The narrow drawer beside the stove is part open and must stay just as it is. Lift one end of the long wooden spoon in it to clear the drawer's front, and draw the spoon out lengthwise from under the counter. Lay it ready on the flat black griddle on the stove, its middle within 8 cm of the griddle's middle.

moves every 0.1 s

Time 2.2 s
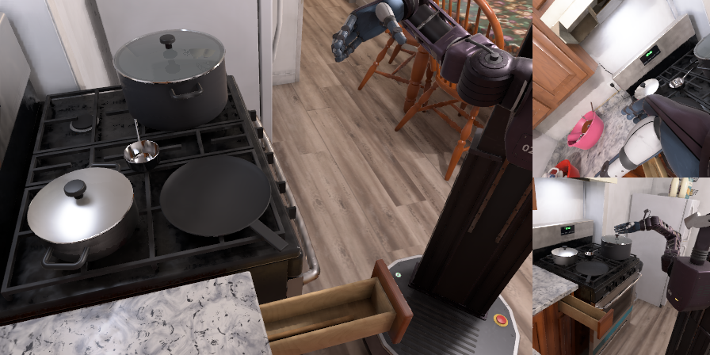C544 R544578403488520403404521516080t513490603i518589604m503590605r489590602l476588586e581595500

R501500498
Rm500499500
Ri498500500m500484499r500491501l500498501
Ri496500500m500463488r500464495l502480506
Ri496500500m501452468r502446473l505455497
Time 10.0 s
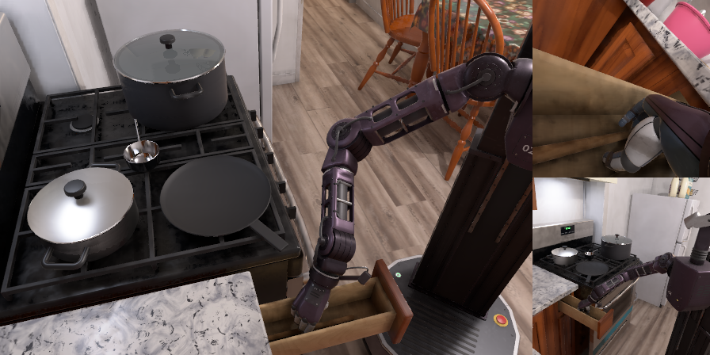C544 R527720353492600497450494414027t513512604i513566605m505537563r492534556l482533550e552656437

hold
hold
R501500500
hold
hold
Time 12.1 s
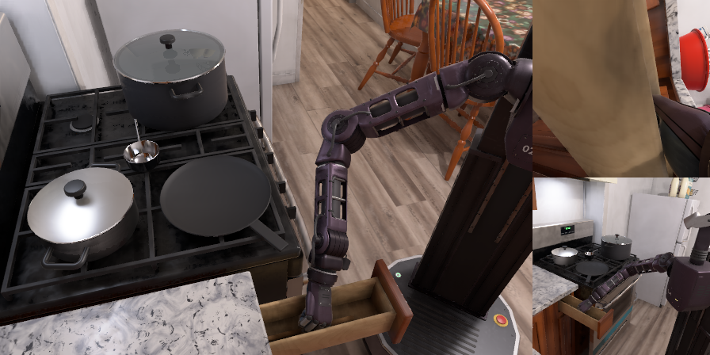C544 R523720351450585484526497403012t513523605i512558606m505537562r492534555l482533550e548650438

R494502500i500496499
R496502501499500502500t499497500
hold
Rt499500500
Rt500500499
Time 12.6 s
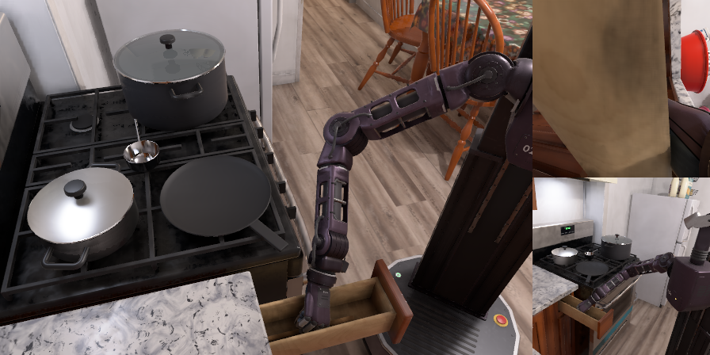C544 R522721351445582483526497403011t512522605i513554605m506536562r492534555l482533550e549652437

Rt500501499
Rt501507499i501495500
hold
R500500501t500505500i500495500
R501495500t500504500i500495500
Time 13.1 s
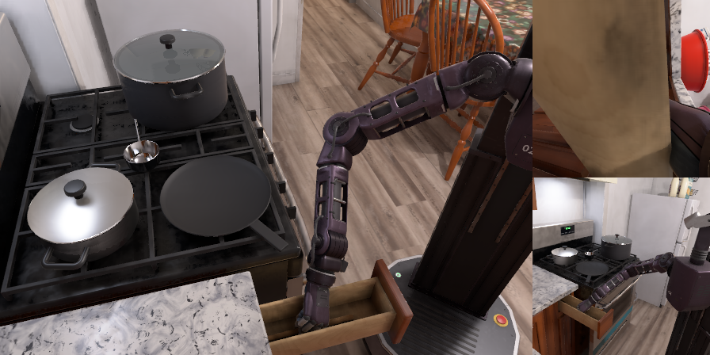C544 R521721351445582483526497403003t512527605i513550606m506536562r492534555l482533550e549652438

R502488500t500502500i500499500
R502482500500500499500t501510497i502489496m500500499r500500499l500500499
R503478500501500497500t502517493i503483492m500500497r500500497l501500498
R504475500503500493500t501514495i502486494
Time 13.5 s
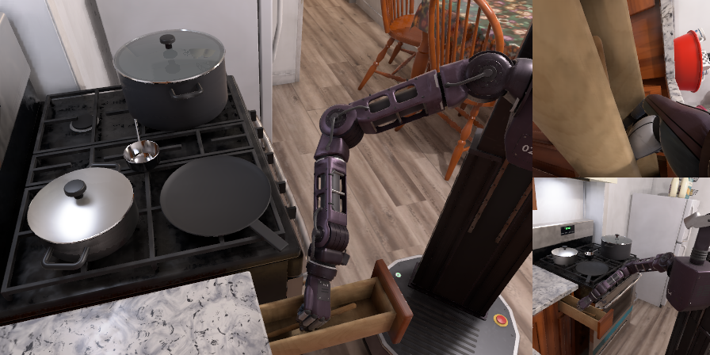C544 R522713351448584484526497403001t513529604i513547605m506537561r492534554l482533549e547647439

R505473500504500490500t501515495i502486495m500500497l501500498
R507472501504500488500t502516494i503485494m500500497r500500498l500500498
R511473503504500488500t502519493i503482493r500500498
R517477506504500492500t503522491i504479490m500500497r500500498l500500498
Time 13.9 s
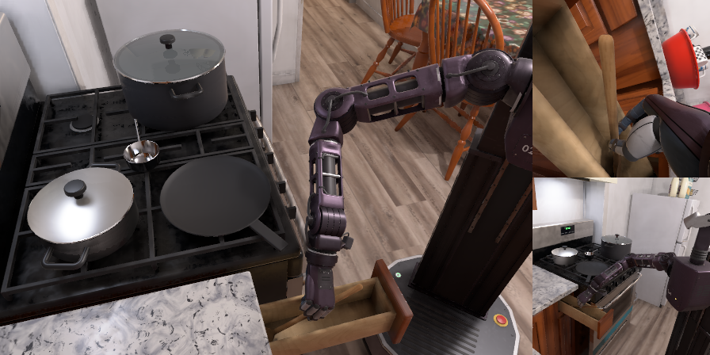C544 R526703352461592489525499403000t512530604i516547606m506537557r492533551l482533547e542637440

R523480507503500496500t503524490i503476488r500500498
R528484508t504522491i501478489m500500497r500500498l500501498
R530487508500500501500t505519493i502481491r500500498
R532488509499500503500t506521491i503479490m500500498r500501498l500501498
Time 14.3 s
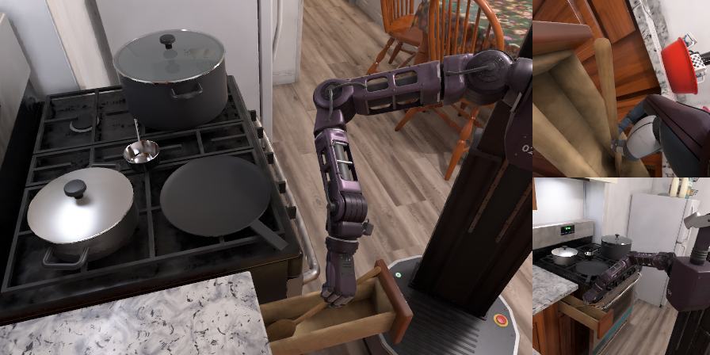C544 R537696356462592490525500403000t510530604i515547606m506537554r492533549l482534545e542634444

R532486508499500504500t507524489i504477488m500501498
R527479507498499508500t507527487i504474485
R520472505497500512500t507529485i505472483r500501499l500501499
R512468502497500513500i506472484
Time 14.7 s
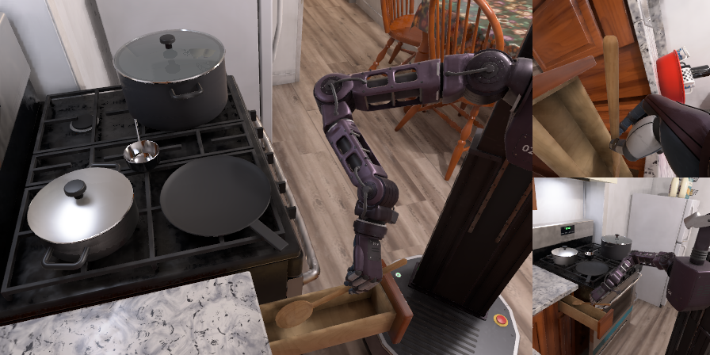C544 R546688358453587487526500403000t512530604i514547605m506538553r492534548l482534543e543633448

R506468500497500512500
R502471500498500509500t506526488i505475487r499501499
R502478500499500506500t505518493i503483492e498492501
R501488499t504513495i502487494e498493500
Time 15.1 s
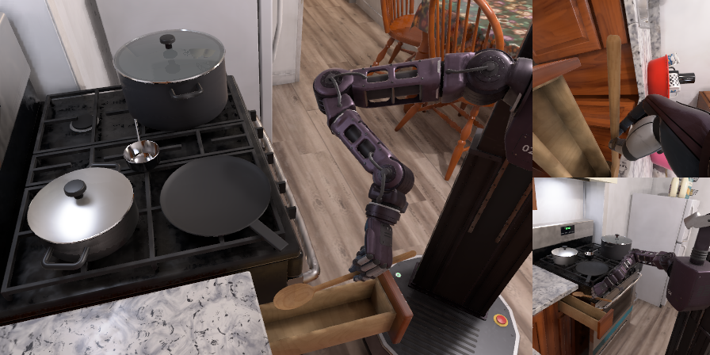C544 R547676359441579485526500403001t514530604i514548605m506538553r491536547l482535543e542630449

R501496499i502487495r500501500
R501499500500500501500
hold
hold
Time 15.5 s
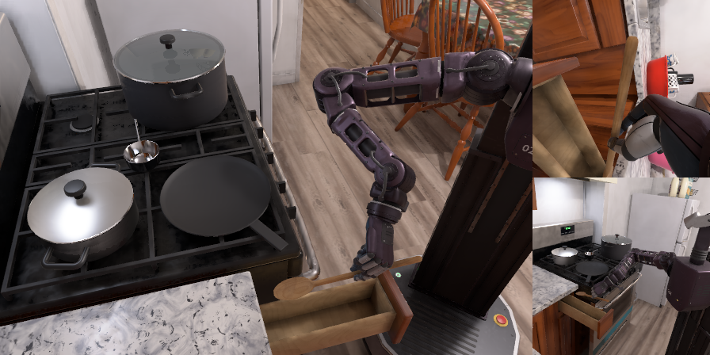C544 R547675359440579484526500403001t515530604i513549606m506538553r491536547l482535543e542629449

Rt500513496i503485494
hold
hold
R501501499
